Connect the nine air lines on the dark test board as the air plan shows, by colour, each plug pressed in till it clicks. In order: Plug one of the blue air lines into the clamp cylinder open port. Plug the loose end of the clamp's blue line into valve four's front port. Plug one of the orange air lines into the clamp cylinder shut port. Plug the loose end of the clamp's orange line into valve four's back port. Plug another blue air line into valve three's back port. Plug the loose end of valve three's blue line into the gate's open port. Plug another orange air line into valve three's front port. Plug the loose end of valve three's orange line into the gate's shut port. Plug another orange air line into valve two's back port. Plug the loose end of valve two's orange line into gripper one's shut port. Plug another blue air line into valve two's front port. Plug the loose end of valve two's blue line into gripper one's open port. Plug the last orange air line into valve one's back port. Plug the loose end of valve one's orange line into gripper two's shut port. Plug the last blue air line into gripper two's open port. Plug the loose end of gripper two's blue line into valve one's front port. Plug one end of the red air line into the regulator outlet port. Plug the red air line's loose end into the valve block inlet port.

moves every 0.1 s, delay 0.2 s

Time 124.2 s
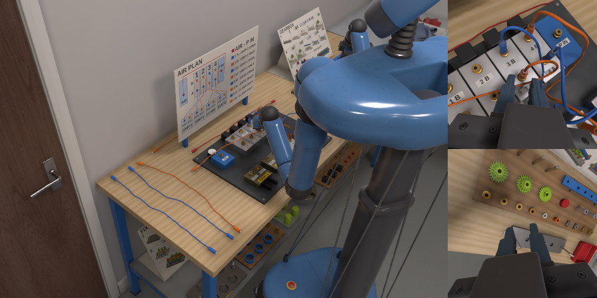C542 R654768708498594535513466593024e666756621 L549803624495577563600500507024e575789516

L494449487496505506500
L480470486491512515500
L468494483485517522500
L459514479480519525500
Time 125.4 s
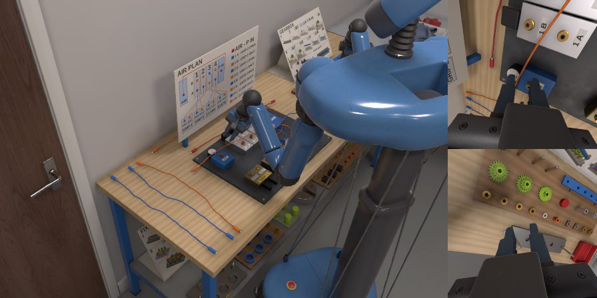C542 R654768708498594535513466593024e666756621 L509797595461592507571535438024e566787533

L464506479477507503500
L472510482482505501500
L480514486487504500500
L488516491493502500500
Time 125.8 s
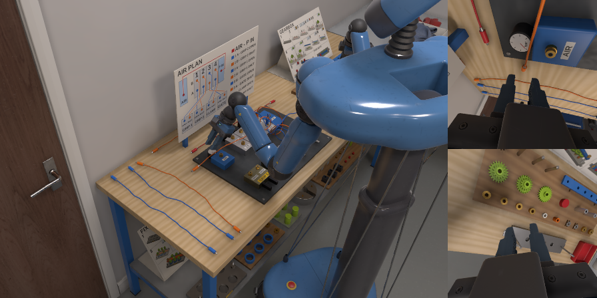C542 R654768708498594535513466593024e666756621 L491801585453585477559511420024e560785539

L494514495497501500500
L498507498
hold
hold
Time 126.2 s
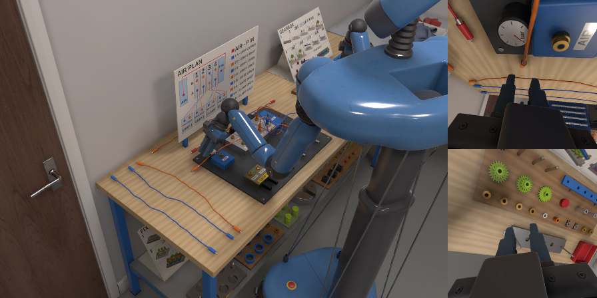C542 R654768708498594535513466593024e666756621 L485807581452582468556501417024e559784539

L500500500
L499500499
L494506495499500501500
L487513490498500502500
L483517488498501502500
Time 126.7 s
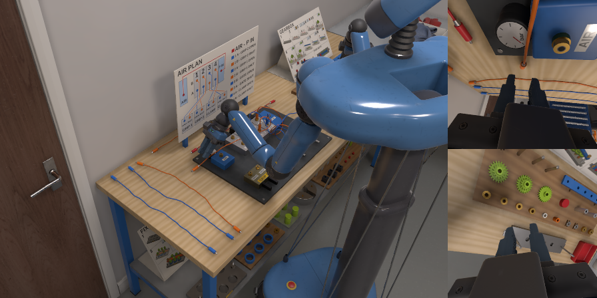C542 R654768708498594535513466593024e666756621 L485808581452582468556501417024e559785539

L483519488498501502500
L487520490
L490520493
L494516496
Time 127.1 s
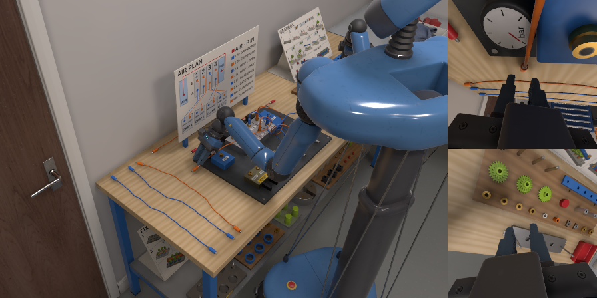C542 R654767708498594535513466593024e666756621 L478815576450580466555500417024e558785537

L497511498
hold
L500501500
L501500500500500500476
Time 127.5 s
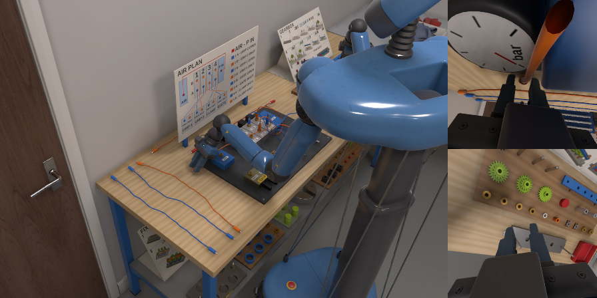C542 R654768708498594535513466593024e666756621 L475822574449579466555499417024e558785536

hold
hold
hold
hold
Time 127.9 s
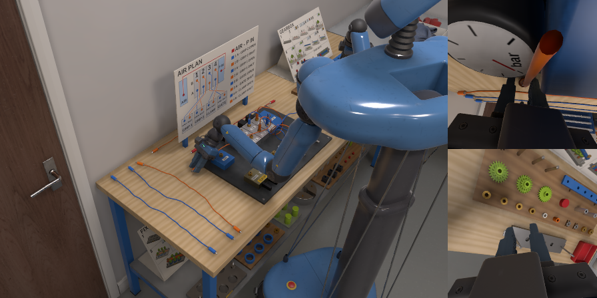C542 R654768708498594535513466593024e666756621 L475822574449579466555499417016e558785535

hold
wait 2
L501485501501500500500
L504470504502500501500
L515463511505499502500
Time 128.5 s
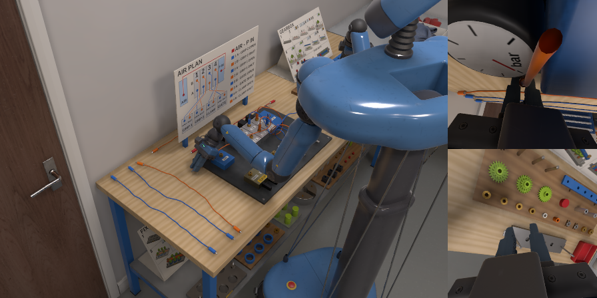C542 R654768708498594535513466593024e666756621 L475822574450579466555499417011e558785535

L528462519510499504500
L541467525516499505500
L550472527520499505500
L554475528523498504500
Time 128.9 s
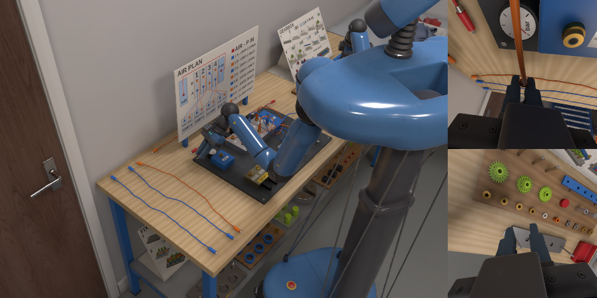C542 R654768708498594535513466593024e666756621 L484806581446580476556512418011e560786536

L556477528524498502500
L557477528525498500500
L557475528525498498500
L556474529525497495500
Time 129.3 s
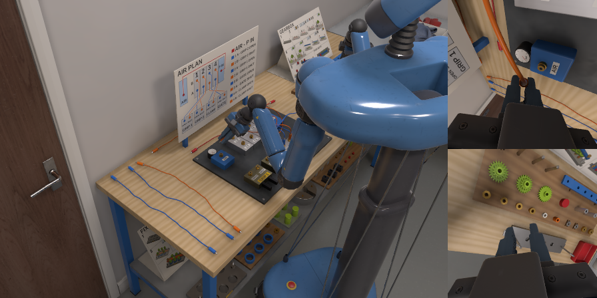C542 R654768708498594535513466593024e666756621 L508795593442581502556542429011e569788529

L555474530524497494500
L556474531523497492500
L557474532523497490500
L557475532521496488500
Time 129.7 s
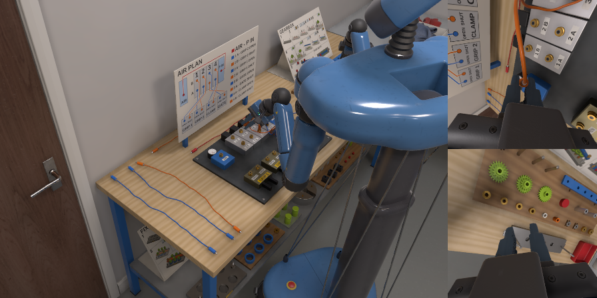C542 R654767708498594535513466593024e666756621 L533783605446579530562561451011e573788527

L558477531520495486500
L560479529519493483500
L561481528517491480500
L563486527514488477500
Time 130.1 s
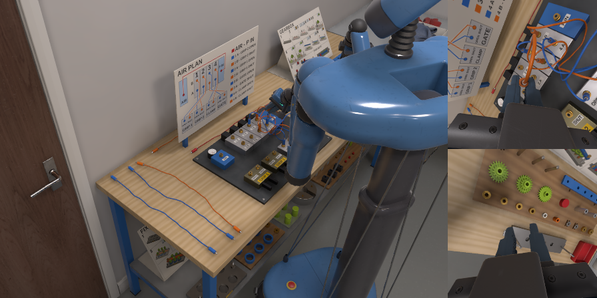C542 R654768708498594535513466593024e666756621 L558773618458575550576559475011e576787533

L563493527512485475500
L561505527509480472500
L556518525505477471500
L542534519501480477500
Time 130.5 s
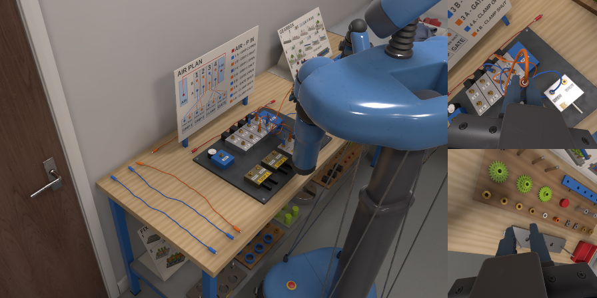C542 R654768708498594535513466593024e666756621 L585768629472576558595532503011e583784544

L527547512499485484500
L514550505499491490500
L506547500499495495500
L502541498499498498500
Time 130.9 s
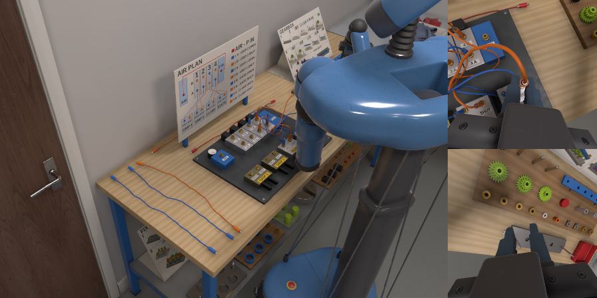C542 R654768708498594535513466593024e666756621 L601784636481583553595503530011e588783547

L500535498
L500527498
L500521498500500499500
L500512499
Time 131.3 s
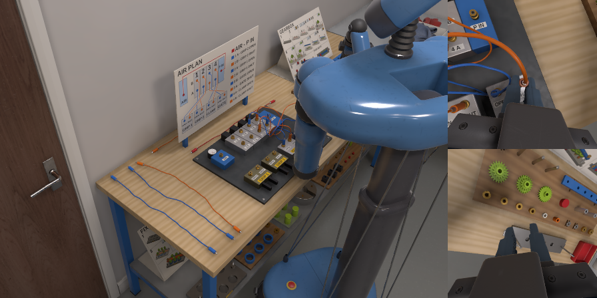C542 R654767708498594535513466593024e666756621 L602799636482584551595501533011e585785540

hold
hold
hold
hold
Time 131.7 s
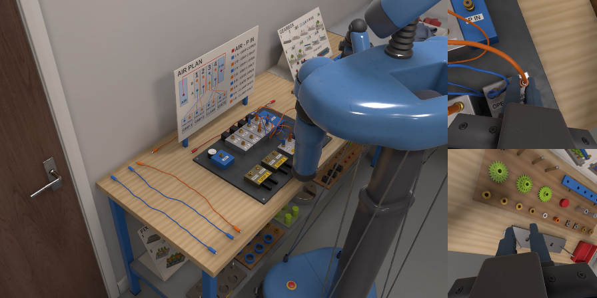C542 R654768708498594535513466593024e666756621 L602805636482584551595500532011e583786537

L500503499
L500506498
L500507498
L500507499
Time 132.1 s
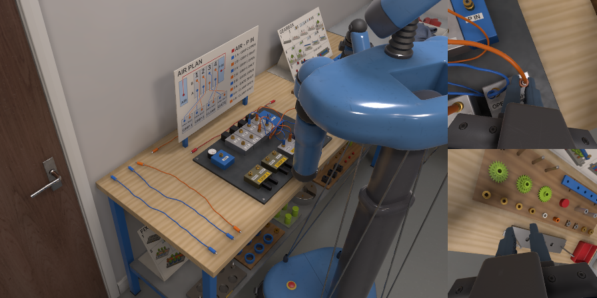C542 R654768708498594535513466593024e666756621 L602806635482584551595500533011e583786537

L500507499
L500506499
L500506499
L500504499
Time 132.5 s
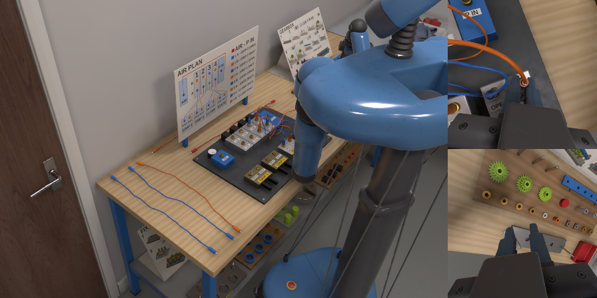C542 R654767708498594535513466593024e666756621 L602808635483584552595500532011e583786536

hold
hold
L500507499
L500511499
L500514499
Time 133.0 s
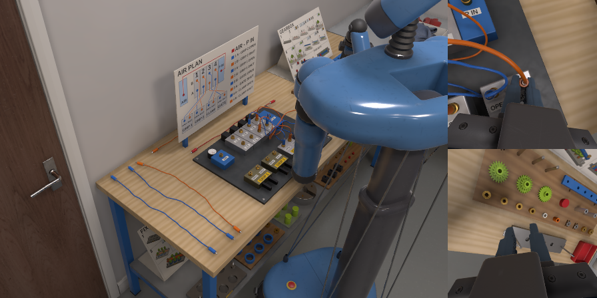C542 R654768708498594535513466593024e666756621 L602809635482583552595500533011e583786535

L500516499498500500500
hold
hold
L500508498
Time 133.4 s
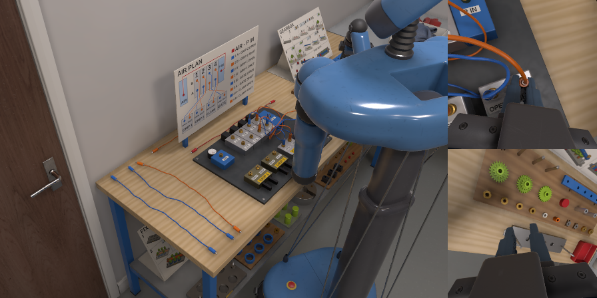C542 R654767707498594535513465593024e666756621 L602810635482582554594500533011e582787535

L500504498
L500501499
L500499499
L500498499
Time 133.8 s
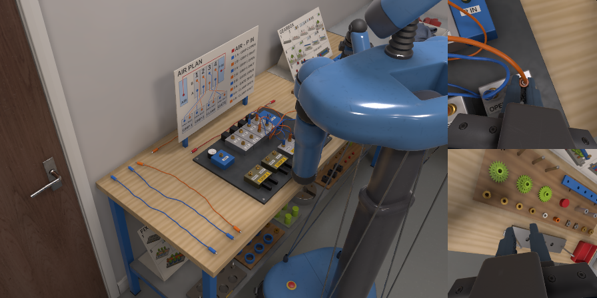C542 R654768708498594535513466593024e666756621 L602810635482583553594500533011e582787535

hold
hold
L500499499
hold
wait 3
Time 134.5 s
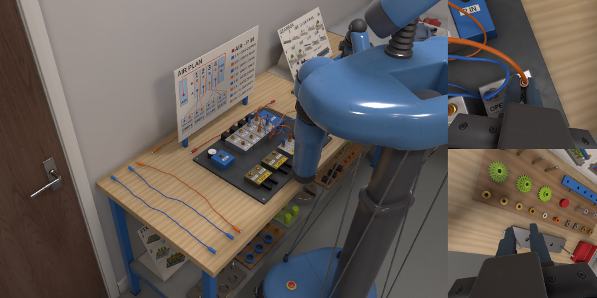C542 R654768708498594535513466593024e666756621 L602810635482584552595500533011e583787535

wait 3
L500500499500500500513
hold
hold
L500499500
R503500500500501500500 L501496499
R517500499500503500500 L503484493
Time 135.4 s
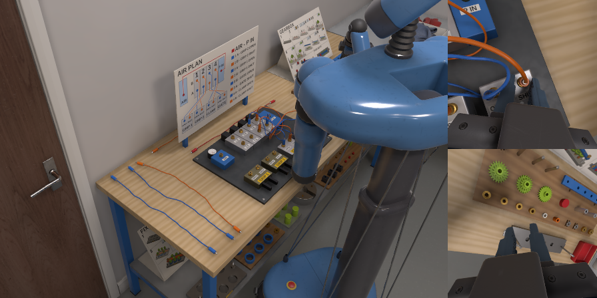C542 R654767708498594535513466593024e666756621 L602810635482584552595500533024e583787535

R533500497501506499500 L505470487
R547501495502509499500 L507456484
R557501494502511499500 L507447485501500500500
R564501493501512499500 L505442493501502499500
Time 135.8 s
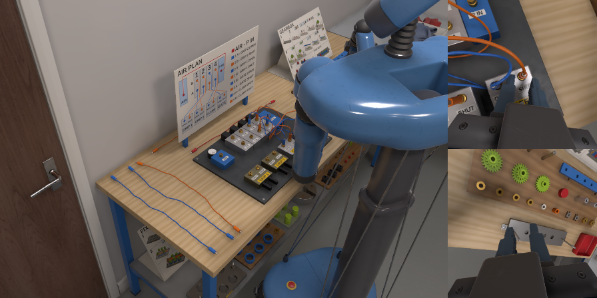C542 R664768707501593536519465592024e669757621 L603801631482584552595500532024e583786535

R567501491501513499500 L500445503500505497500
R568502489501513499500 L489464514498510493500
R568501488500513499500 L483483520496514490500
R566500486500513499500 L487494514497513491500
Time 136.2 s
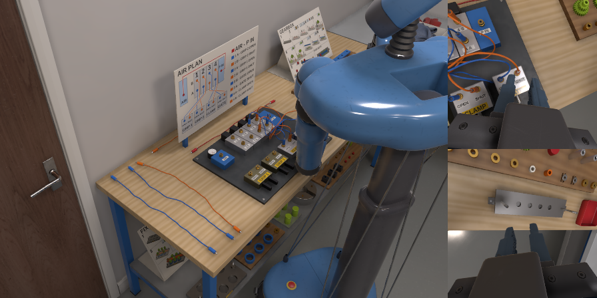C542 R692768703508592537535462586024e680761618 L604778630489584553596496527024e587784544

R565499485500513499500 L496498505500509494500
R563500484500512499500 L507498498504502500500
R560499484500511499500 L513497496505497504500
R555499485500511500500 L510498496
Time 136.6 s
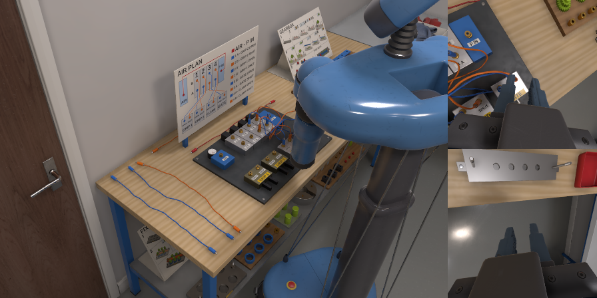C542 R721769697516592535551462577024e693762615 L600775635506586551598486511024e583782551

R548499488500510500500 L503499499501499501500
R539499491499508500500
R532499492499507500500
R525499492500506500500
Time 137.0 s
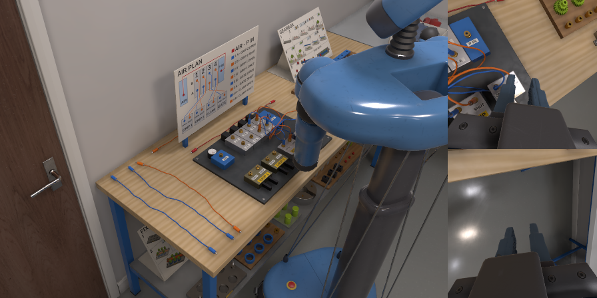C542 R744768691521593532562462569024e703760613 L604775634502584555598489514024e585783548

R519499494500504500500
R511499497
R504499499
hold
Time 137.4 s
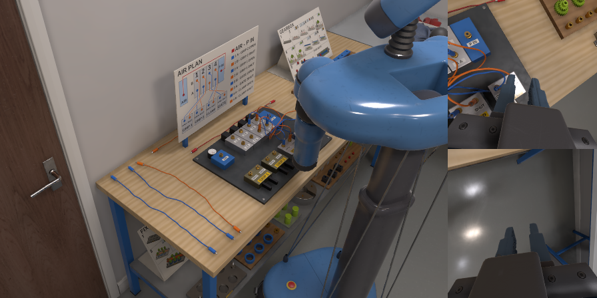C542 R754768688523593529567463564024e709758612 L603775634502584555598489514024e585783548

hold
hold
hold
B500501504
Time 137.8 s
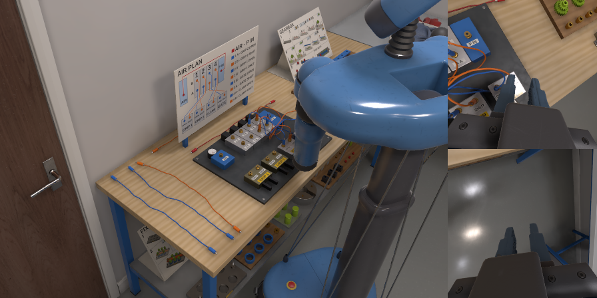C542 R755768688523593529567463564024e710758612 L603775634502584555598489514024e585783548

B500505515
B500510529
B499515542
R495497499500501499500 B499519554
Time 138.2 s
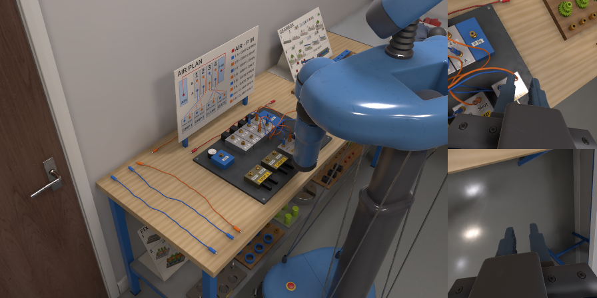C542 R749769691522593530565463566024e707758613 L599775633500584555598489517024e584783547

B499523563
B498525569
B497525572
B498524572
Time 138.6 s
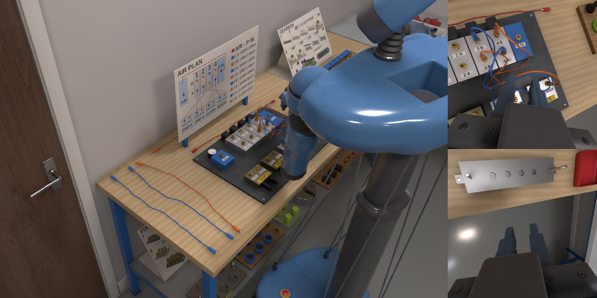C542 R708768705517593533553463576024e683758621 L571775621491584554594489533024e572783536

B498523568
B498522562
B499518553
B500514541
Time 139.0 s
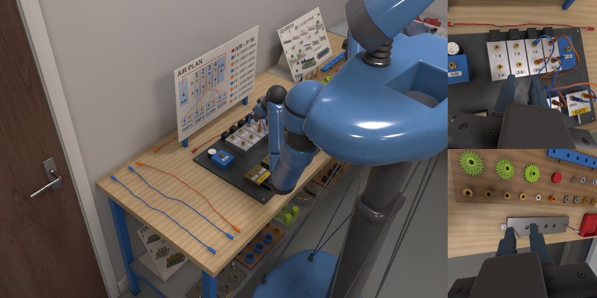C542 R657768712510593536536463586024e650758624 L540775601480584551584489552024e560783518

B500509527
B500505513
hold
hold
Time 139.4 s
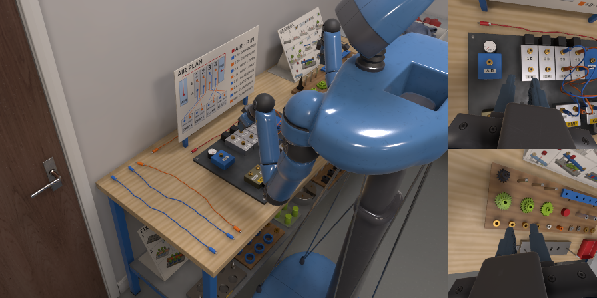C542 R629768711506593537526463589024e630758623 L526775588474584548578488561024e554783506

hold
hold
hold
L490503497496506505500
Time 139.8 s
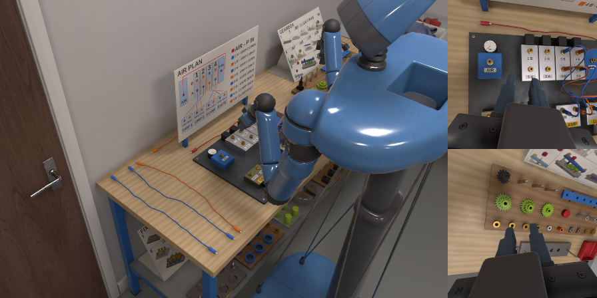C542 R630768711506593537526463589024e629758623 L527775589474584548578489561024e554783505

L481507495492513510500
L473510494489518514500
L466513493486522517500
L459515492484526519500
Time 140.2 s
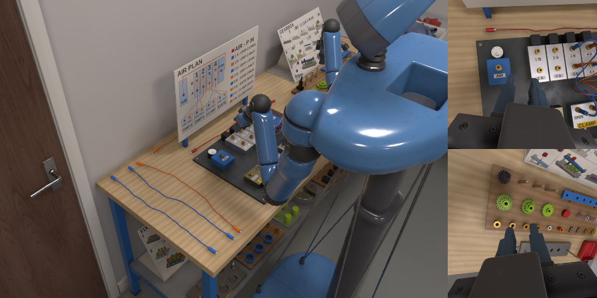C542 R630768711506593537526463589024e629758623 L521777587472585545586502551024e553783505

L454517492482528519500
L451519492481529519500
L449519493481529519500
L449519494481529519500
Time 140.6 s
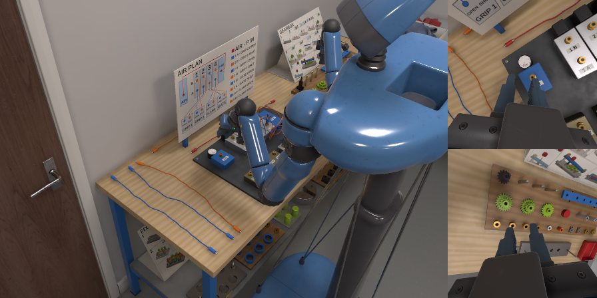C542 R630768711506593537526463589024e629758623 L502784584464586537593535509024e549782504

L448519494481529519500
L448519493480529519500
L448517493480529519500
L450515495481530518500
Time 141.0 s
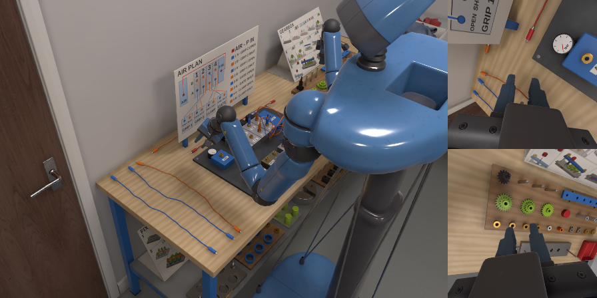C542 R630768711506593537526463589024e629758623 L479793582455584530573554458024e543782504

L452512495481529518500
L453510495480529519500
L455507496480529519500
L459505497481527518500
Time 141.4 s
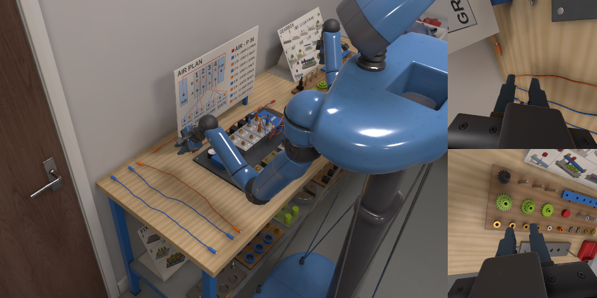C542 R630768711506593537526463589024e629758623 L457800579445579528529549418024e537780504

L462505498482524517500
L466505499484521516500
L470505500486519515500
L474507500488516513500
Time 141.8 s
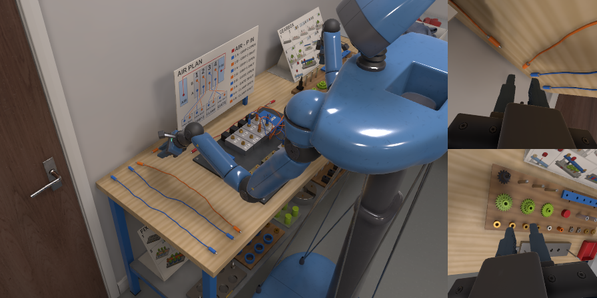C542 R630768711506593537526463589024e629758623 L440803578437572529484525404024e531778504

L478510501490513510500
L485514501493509507500
L491514502496505504500
L496509501
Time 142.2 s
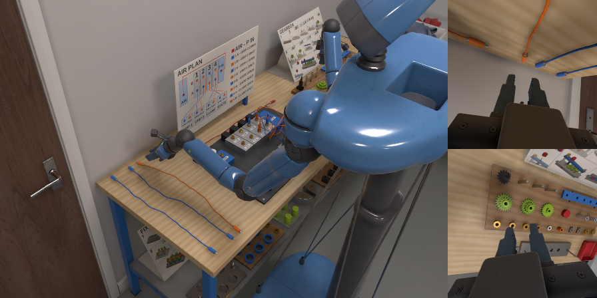C542 R630768711506593537526463589024e629758623 L429807578432566532460503408024e527776505

L499502500500500501500
hold
hold
hold
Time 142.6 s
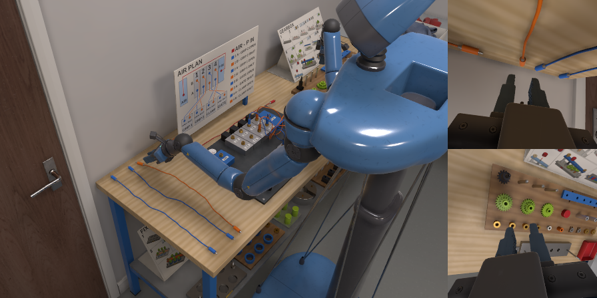C542 R630768711506593537526463589024e629758623 L427810579431564532458500409024e526776505

hold
L491505504500498500500
L482511509500495500500
L479514511500495500500
L480516510500497500500
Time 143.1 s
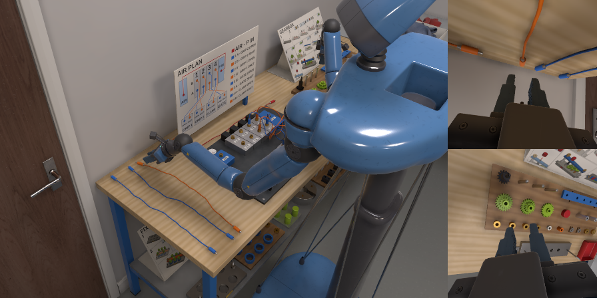C542 R630768711506593537526463589024e629758623 L426811579430564532459500409024e525775506

L483518508
L488518506
L494514503
L498509501
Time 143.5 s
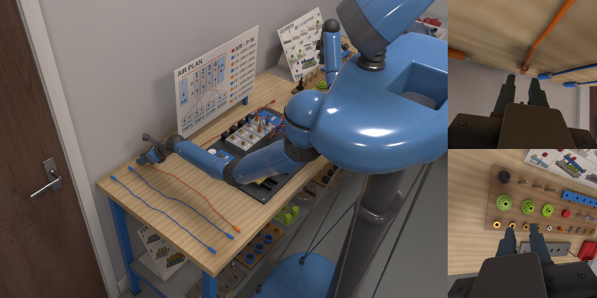C542 R630768711506593537526463589024e629758623 L417818584429564528463500407024e517766514

hold
hold
hold
hold
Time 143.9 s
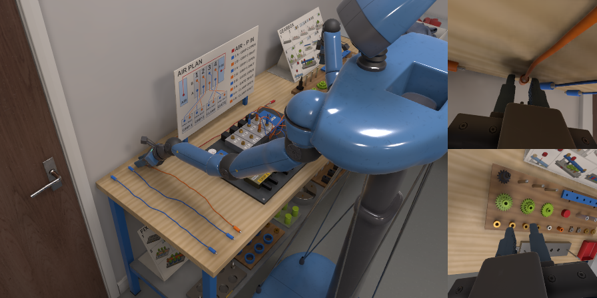C542 R630768711506593537526463589024e629758623 L415822585428564528463500407025e514763516

hold
L500503500500500499475
hold
hold
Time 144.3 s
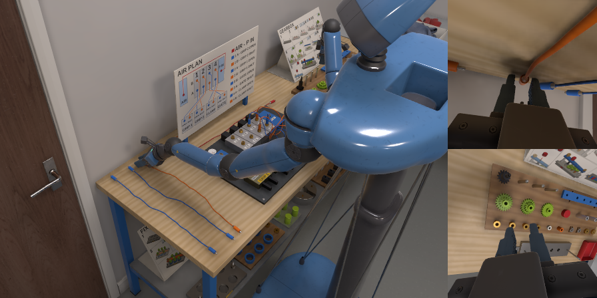C542 R630768711506593537526463589024e629758623 L415822585428564528463500407025e514763516

hold
hold
hold
hold
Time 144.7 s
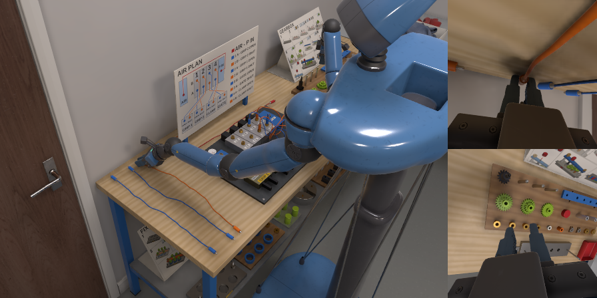C542 R630768711506593537526463589024e629758623 L415822584429564528463500407012e514763516

hold
L501488501501499499500
L505473501502497497500
L519465501505492491500
